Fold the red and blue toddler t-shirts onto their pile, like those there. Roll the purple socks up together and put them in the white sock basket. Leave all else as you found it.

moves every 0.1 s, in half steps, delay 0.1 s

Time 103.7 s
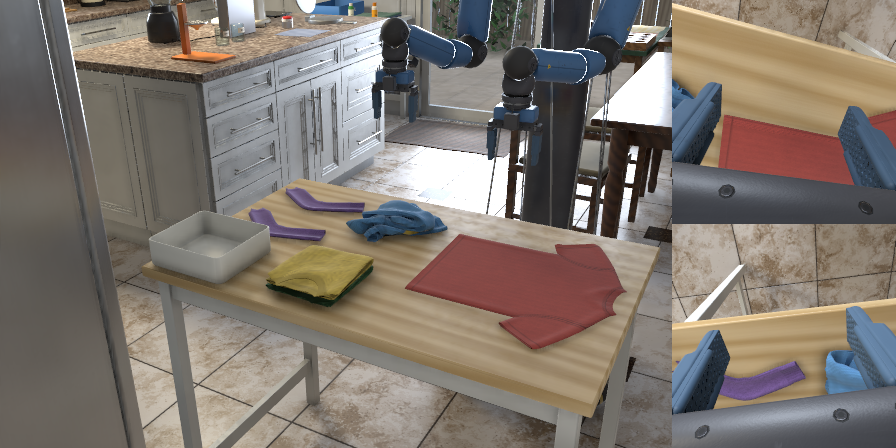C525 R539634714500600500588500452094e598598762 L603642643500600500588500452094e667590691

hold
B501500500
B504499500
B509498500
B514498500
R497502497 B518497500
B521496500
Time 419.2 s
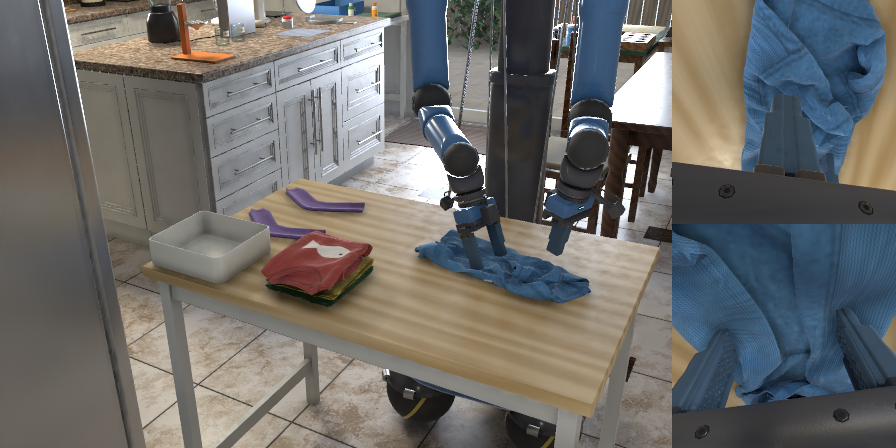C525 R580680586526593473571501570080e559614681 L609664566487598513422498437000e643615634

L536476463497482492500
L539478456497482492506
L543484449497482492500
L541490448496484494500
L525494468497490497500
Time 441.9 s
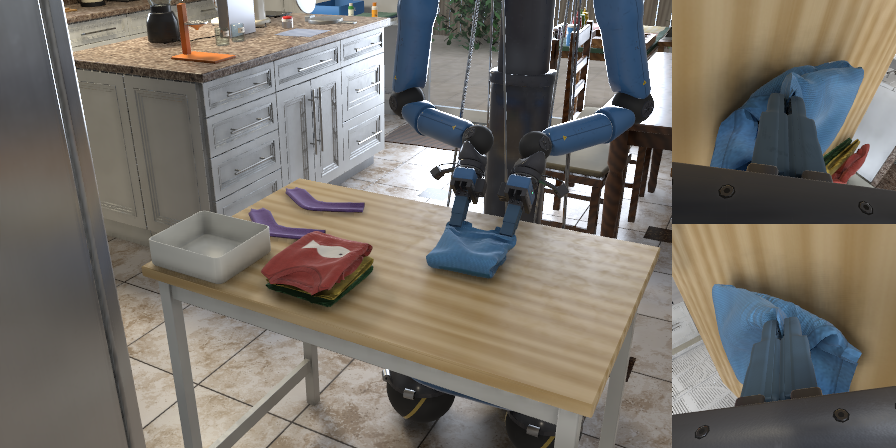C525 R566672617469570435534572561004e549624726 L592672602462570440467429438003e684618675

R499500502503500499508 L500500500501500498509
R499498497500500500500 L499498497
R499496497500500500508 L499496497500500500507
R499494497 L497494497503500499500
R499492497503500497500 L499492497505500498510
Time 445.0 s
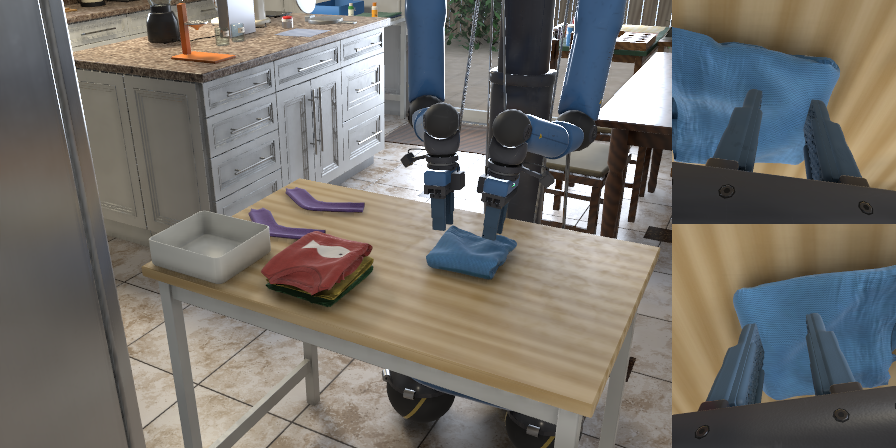C525 R555662595504599490549507587036e556621678 L579662581489599499451494413035e636623640

R480528461520502489500 L476528461518502488500
R482532466517502490500 L478532466517502490500
R489522480510502493500 L486522478
L497508492503500499500
L501500503
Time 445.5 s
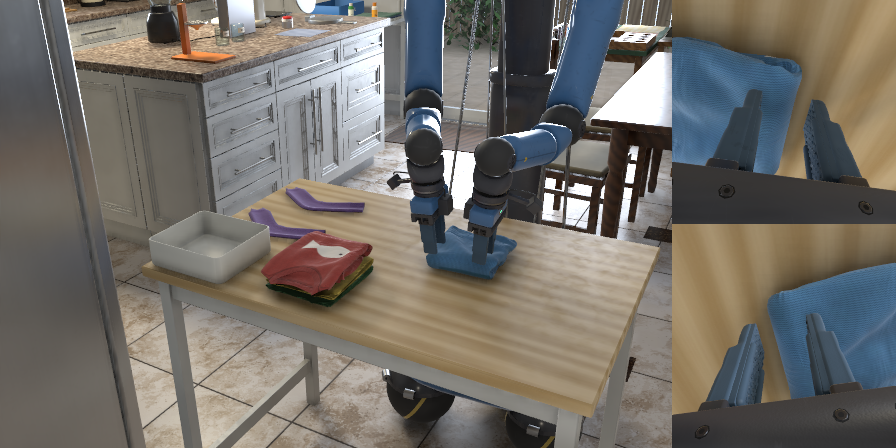C525 R549669585514599506550488586036e551612661 L572669571498599515449512415035e624615624

hold
hold
hold
R499502497
hold
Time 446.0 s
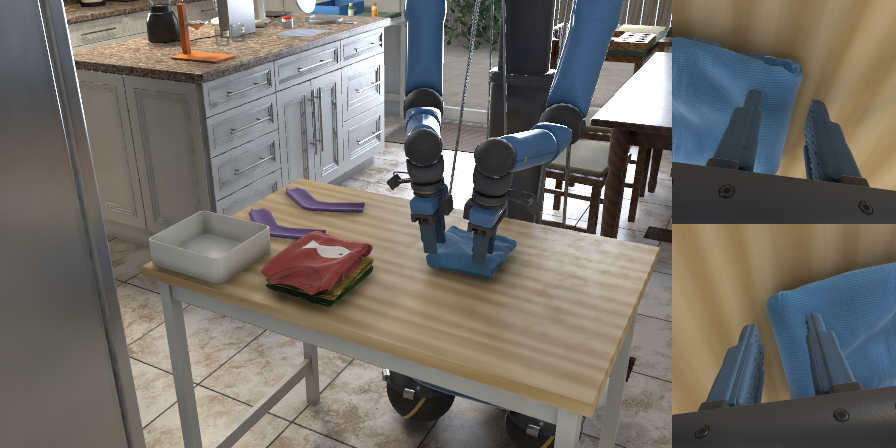C525 R550669585513599505550488586036e552612661 L572669572498599515449512415035e624615624

hold
L502498501
hold
hold
R501516498 L503516499
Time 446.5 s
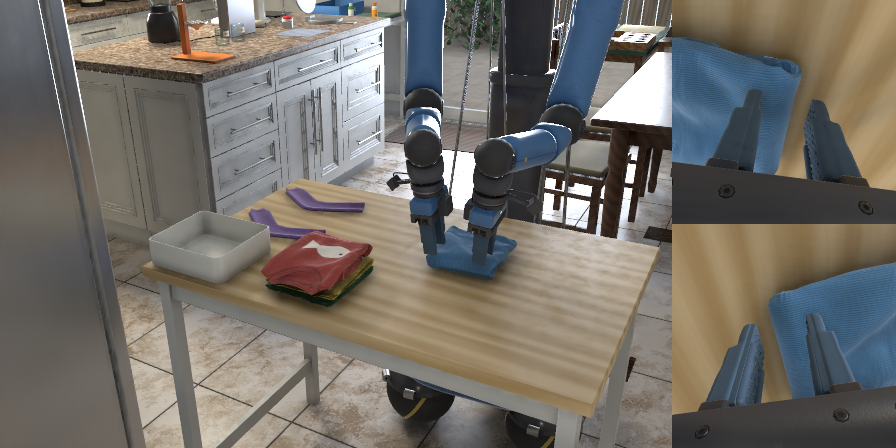C525 R549669585513599505550488586036e552612661 L573669571498599515449512415035e624615624

R503530497 L503530499
R503534497 L503534499
R503530499 L503530499
R502528501 L503528499
R501524503 L500524500
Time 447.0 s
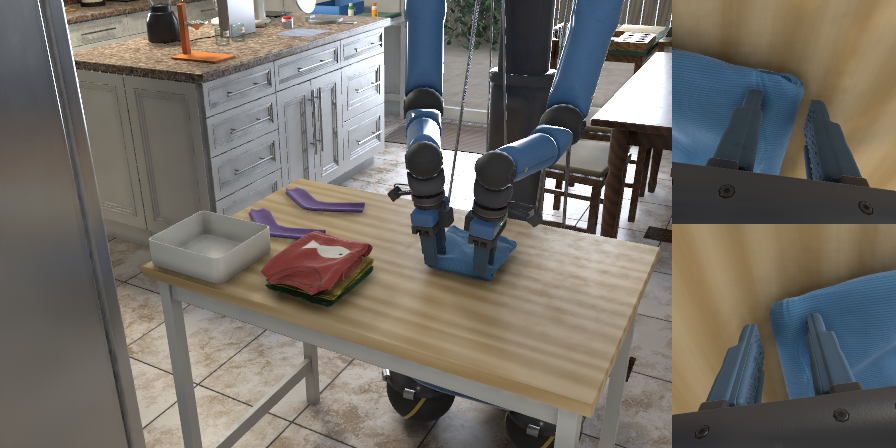C525 R550676584513599506550488586036e552612660 L573676571498599515449513415035e625615624

R500518500 L500518500
R500512500 L500512500
R500506500 L500506500
hold
hold
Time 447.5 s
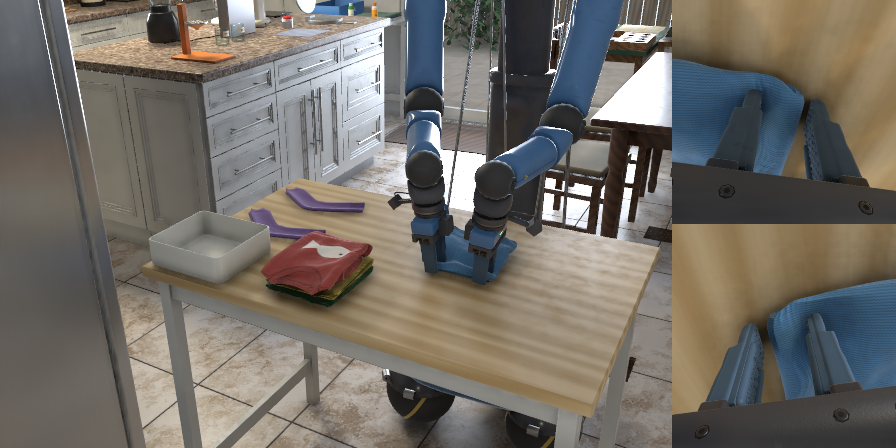C525 R550680584513599506550488586036e552611660 L573680571498599515449512415036e624615624

hold
hold
hold
R500502500500500500495 L500502500500500500495
hold
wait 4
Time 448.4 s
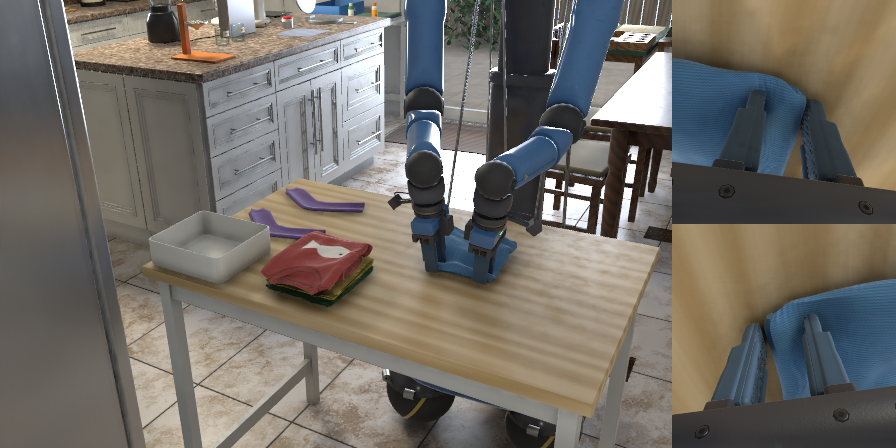C525 R550680584514599506550488586031e552611660 L573680571498599515449513415031e624615624

R500504500500500500495 L500502500500500500494
R499504502 L501502503
R501504503499500502492 L501502503498500499494
R501504503 L501502503
R501504503500500500495 L501502503500500500494
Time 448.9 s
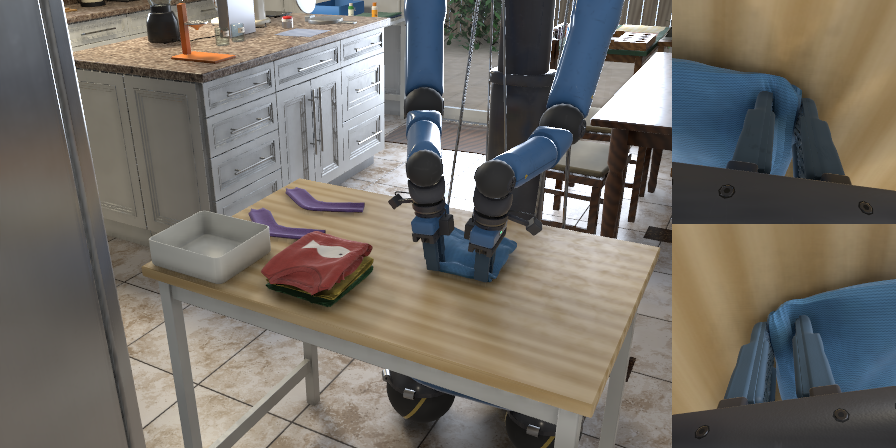C525 R551680585513599506550488586019e552611660 L573680572499599515450512415020e625615624

R502504505 L503504503
R502504505500500500494 L503504503500500500495
R502504505 L502504505
R502506505502500501496 L504504506500500500496
R502506505 L504504506
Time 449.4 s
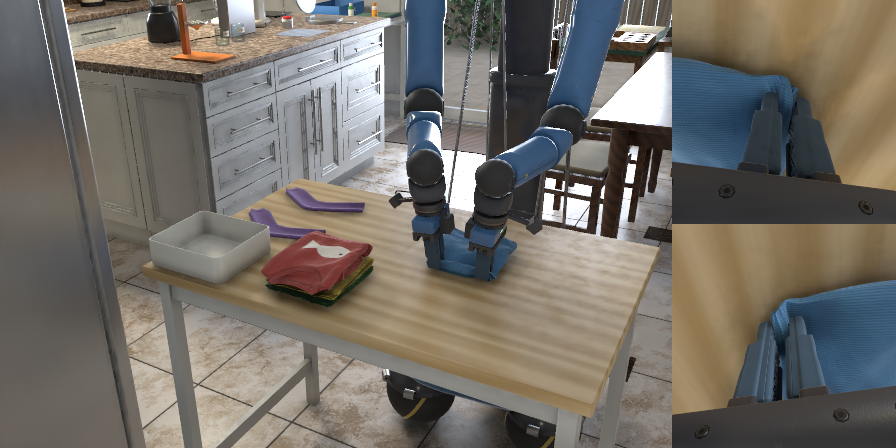C525 R551680586513599505550489586008e552612661 L574680572498599514450512414008e625616625

R502506505 L504504506
R504506506
L504506506
R504506506
L504504506
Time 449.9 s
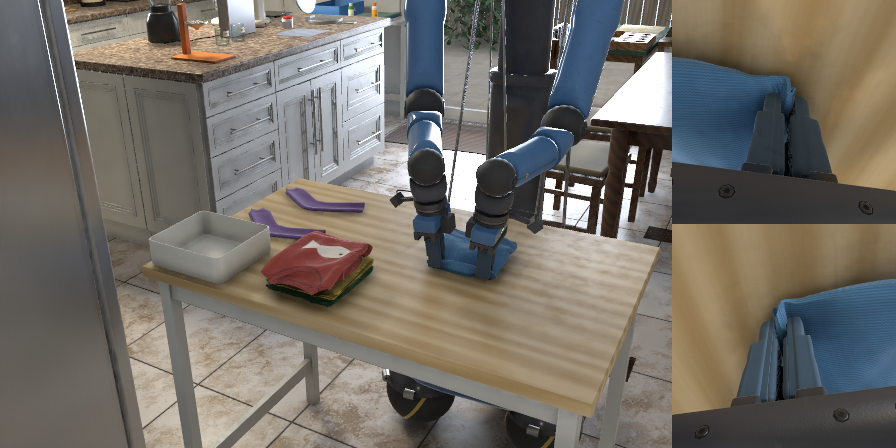C525 R551680586513599506550488586008e552613662 L574680573498599514450511414008e626616626

L503504503
hold
hold
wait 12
R502496505497500503500 L503494503497500501500
R501484507491500505500 L504482506494500504500
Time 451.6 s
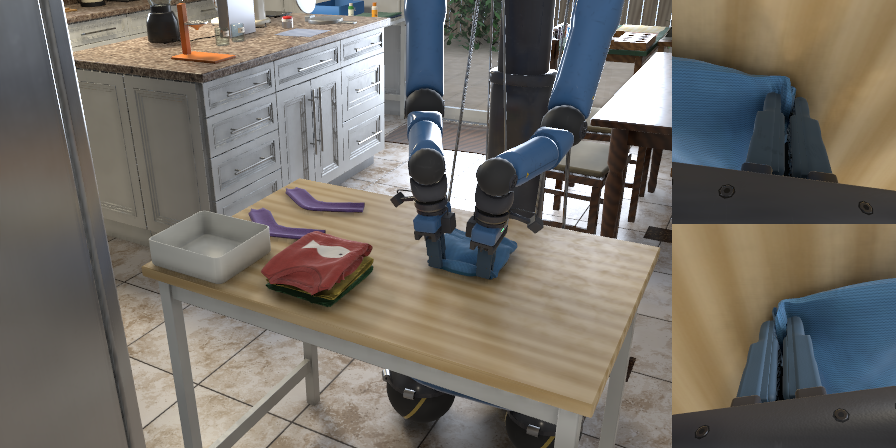C525 R552680586513599506550488586008e552613662 L574680573498599514450512414008e626616626

R503476508491500505500 L504474506490500507500
R503468508490500507500 L502468505489500506500
R502464505488500508500 L501464507489500506500
R502462505486500507500 L501460507488500508500
R502458505486500507500 L504458506485500509500
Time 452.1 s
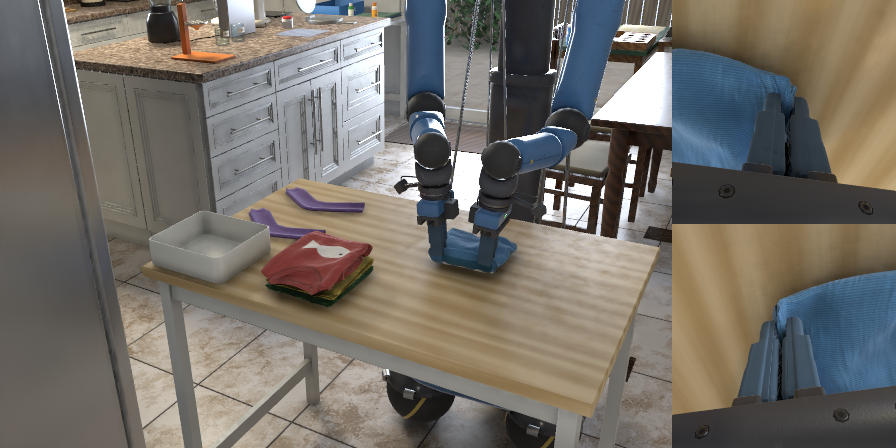C525 R552673588508600496551499586007e554617670 L575672575493600506449501414008e631620632

R502454505485500509500 L502456505485500509500
R502452505487500510500 L500454504486500507500
R500450504487500510500 L501450503486500507500
R497448501485500509500 L498446499485500509500
R495444496483500508500 L495444498484500511500
